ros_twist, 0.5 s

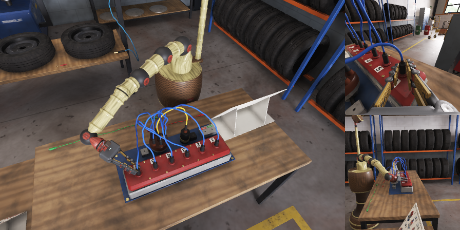R 642 -601 152, 78 54 -33, 57 -82 1, 20. Base. Camera 1117 -653 1059, -58 31 -75, 46 89 1

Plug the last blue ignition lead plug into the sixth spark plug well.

twist: {linear: {x: 0.003, y: -0.006, z: 0.034}, angular: {x: 0.01, y: -0.03, z: 0.00}}
gripper: {position: 0.000}
cmd_vel: {linear: {x: 0.000, y: 0.000}, angular: {z: 0.000}}
